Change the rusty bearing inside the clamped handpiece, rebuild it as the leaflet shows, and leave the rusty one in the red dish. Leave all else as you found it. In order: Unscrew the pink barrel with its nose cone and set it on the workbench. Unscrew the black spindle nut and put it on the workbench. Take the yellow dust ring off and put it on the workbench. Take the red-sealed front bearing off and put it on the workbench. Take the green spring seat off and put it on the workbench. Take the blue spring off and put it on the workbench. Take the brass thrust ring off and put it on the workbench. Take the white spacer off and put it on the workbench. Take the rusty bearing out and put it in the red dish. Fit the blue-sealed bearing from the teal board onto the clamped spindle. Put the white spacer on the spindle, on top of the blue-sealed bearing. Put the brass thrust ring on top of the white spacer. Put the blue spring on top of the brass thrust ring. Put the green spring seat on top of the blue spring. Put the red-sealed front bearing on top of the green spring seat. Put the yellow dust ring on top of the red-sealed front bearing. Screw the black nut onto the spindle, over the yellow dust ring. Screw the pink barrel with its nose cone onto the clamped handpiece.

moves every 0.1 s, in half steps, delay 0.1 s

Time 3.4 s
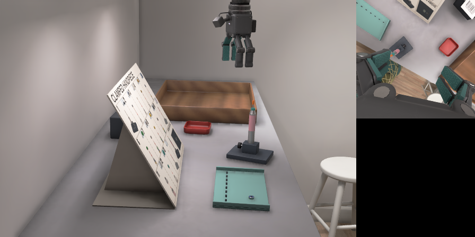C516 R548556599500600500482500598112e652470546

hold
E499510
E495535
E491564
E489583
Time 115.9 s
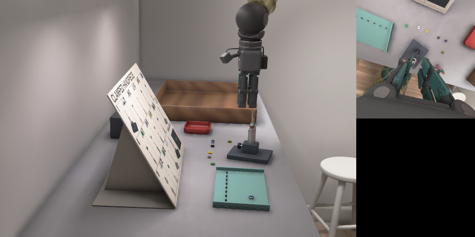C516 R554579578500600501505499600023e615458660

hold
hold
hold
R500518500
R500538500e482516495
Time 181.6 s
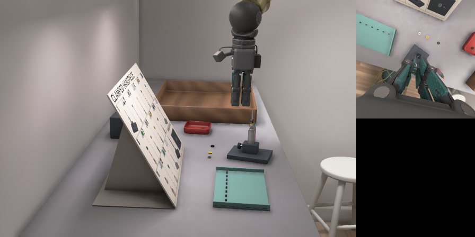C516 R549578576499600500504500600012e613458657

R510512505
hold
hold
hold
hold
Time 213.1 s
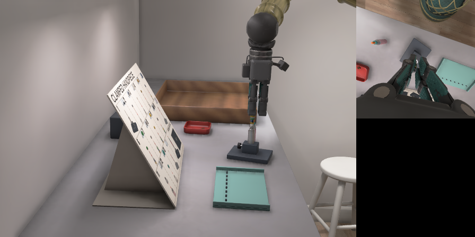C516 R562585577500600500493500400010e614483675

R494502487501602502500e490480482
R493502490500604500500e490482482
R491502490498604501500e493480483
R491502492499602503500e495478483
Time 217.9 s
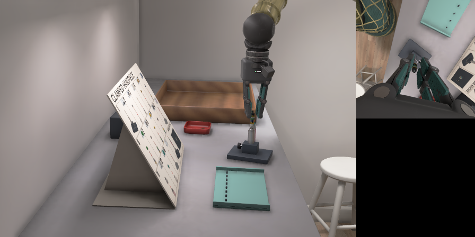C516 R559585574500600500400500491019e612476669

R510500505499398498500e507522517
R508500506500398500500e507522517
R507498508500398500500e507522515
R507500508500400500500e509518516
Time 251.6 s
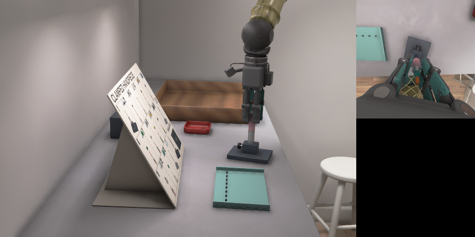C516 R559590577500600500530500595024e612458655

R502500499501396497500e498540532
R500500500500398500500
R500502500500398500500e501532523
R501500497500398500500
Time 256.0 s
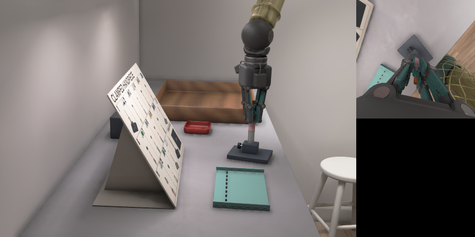C516 R559590577500600500598500520014e612444640

hold
R499500498500500500500
hold
hold
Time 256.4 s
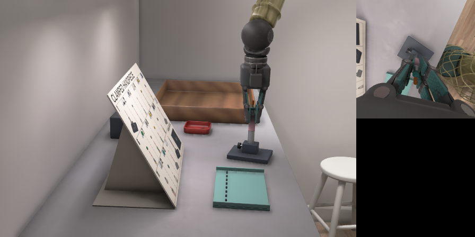C516 R559590577500600500600500491014e612442635

hold
R499500498500500500500
hold
hold
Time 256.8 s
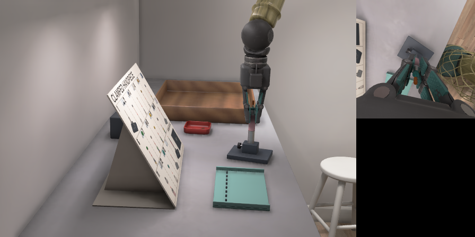C516 R559590577500600500600500491014e612441635

hold
R499500498500498500510
hold
hold
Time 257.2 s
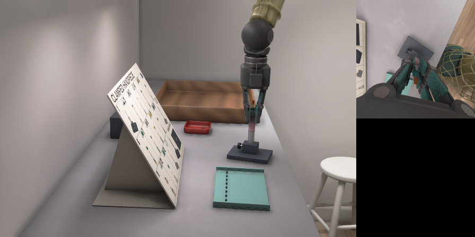C516 R559590578500600500600500491017e612442636

hold
hold
R502498499502470499500
R499500498502424499500e498532547
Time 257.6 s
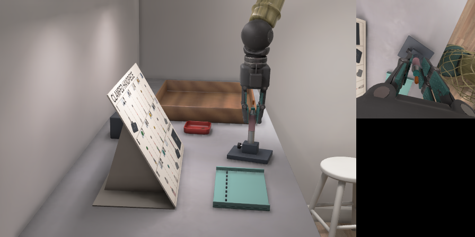C516 R559590577500600500600500491024e612442636

R499500498500396500500e498550568
R501500502500388500500e500552565
R500500500500390500500
R501500497499392498500e499548549
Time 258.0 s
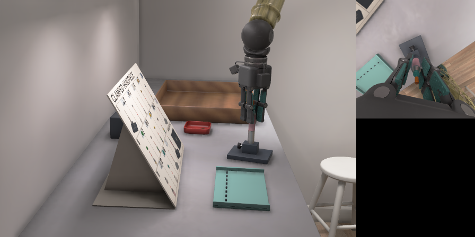C516 R559590577500600500582500557024e612450648

R501500497499394498500e500548546
R500500500500394500500e500544540
R500500500500394500500
R499500498499396498500e499536530
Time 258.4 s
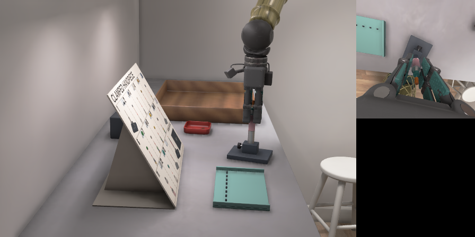C516 R559590577500600500524500597024e612460657

R501500497502398499500e498536528
R502500499500398500500
R500500500499398498500e500528521
R500500500499398498500
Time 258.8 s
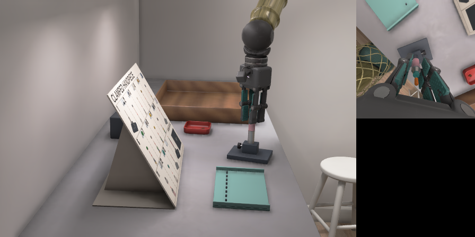C516 R559590577500600500439500579024e612467663

R502500499500398500500e502526518
R501498497500398500500e502526518
R502500499500400500500
R500500500500400500500e500522513
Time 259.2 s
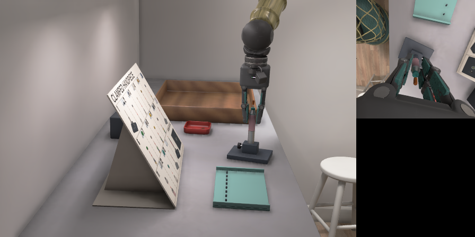C516 R559590577500600500401500514024e612473667

R500500500501398497500e499524515
R499500498499398498500
R500500500500398500500e501520510
R502498499500398500500
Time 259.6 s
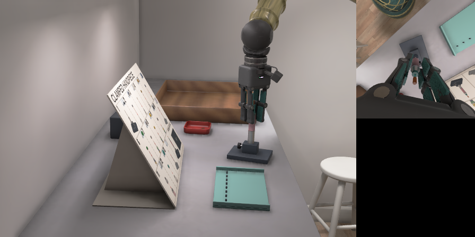C516 R559590577500600500420500441024e612478670

R501500497499398498500e499518511
R499500498499406498485
R500500500500442500500
R502500499500480500500
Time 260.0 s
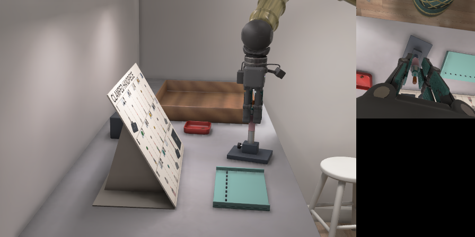C516 R559590577500600500483500402020e612481672

hold
R499498498500508500500
R499498498501544502494e499496498
R499498498501582502500
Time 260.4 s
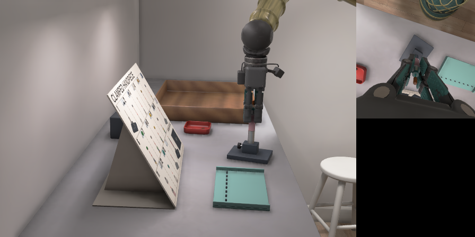C516 R559590577500600500489500401014e612482672

R499498498501598502500e499484492
R499498498501602502500
R499498498501602502500e501482489
R499498498501602502500
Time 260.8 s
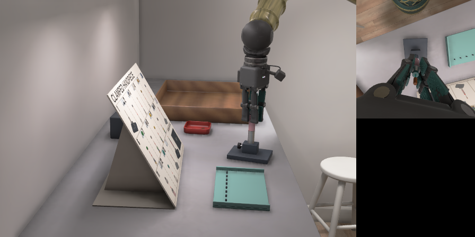C516 R559590577500600500436500423014e612479671

R499498498501602502500e500480487
R499498498501602502500
R499498498501602502500e499476484
R499498498503602501500
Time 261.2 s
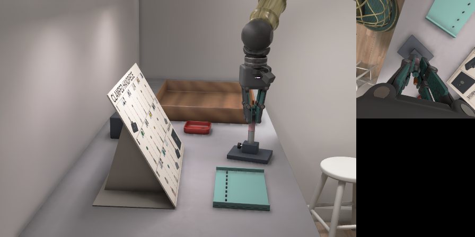C516 R559590577500600500400500501014e612474668

R499498498501602502500e498476482
R499498498501602502500
R499498498501602502500e500472479
R499498496503602501500
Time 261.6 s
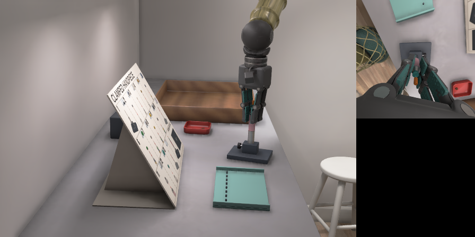C516 R559590577500600500429500571014e612469665

R499498496503602501500e498468473
R499498498501602502500
R499498498501604502504e500464468
R499498498501606502500e499460463
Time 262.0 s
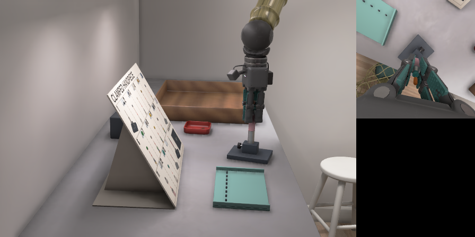C516 R559590577500600500500500600014e612462659

R499498496503606501500e497456459
R499498496503606501500
R499498498501608502500e500452448
R499498498501608502500e501454445
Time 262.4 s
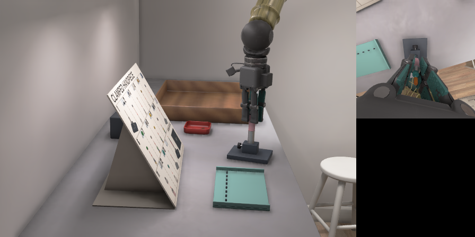C516 R559590577500600500572500569014e611453651

R499498498501610502500e500450435
R499498496503594501500
R499498496503550501500e499474463
hold
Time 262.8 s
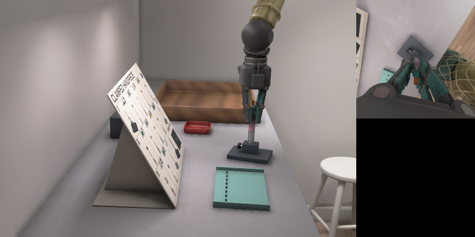C516 R559590577500600500600500498014e611443638

hold
hold
hold
R499498496500500500510
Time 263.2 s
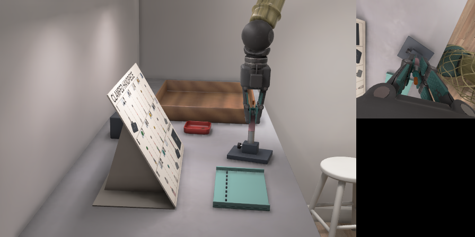C516 R559590578500600500600500491014e611443638

hold
hold
hold
R500500500500474500500
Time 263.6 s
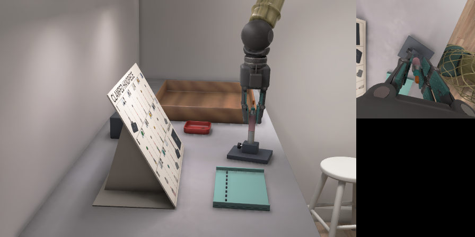C516 R559590577500600500600500491024e611443638

R500500500500428500500e501530542
R501500502502398499500e500546559
R501500502500392500500
R501500497499394498500e500548552
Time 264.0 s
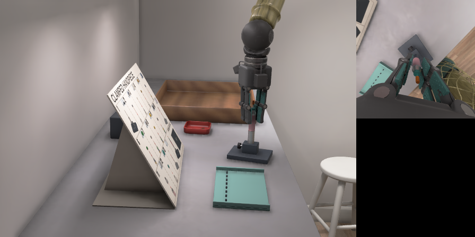C516 R559590577500600500593500537024e611449645

R501500497501394497500e497548549
R500500500502394499500
R500500500500394500500e501538537
R501500497499394498500
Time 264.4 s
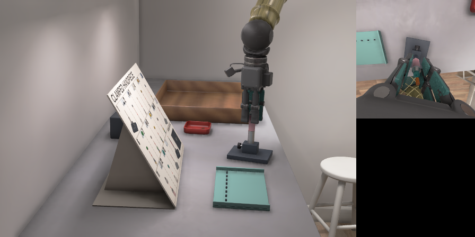C516 R558590577500600501537499593024e611458655

R502500499499396498500e500538532
R502500499500398500500
R502500499500398500500e502532527
R500500500500398500500
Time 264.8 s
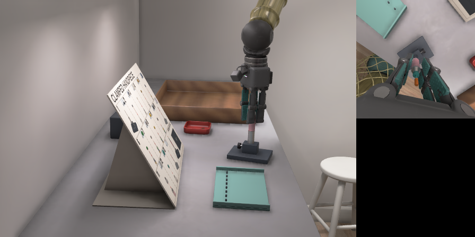C516 R559590577500600500460500591024e611466662

R500500500499398498500e500530519
R501500497501398497500
R499500498500398500500e499526517
R499498498500398500500
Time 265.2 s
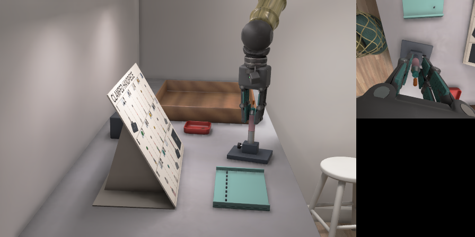C516 R559590577500600500407500536024e611472666

R502500499500400500500e501524516
R502500499499400498500
R500500500499398498500e502520514
R500500500500398500500
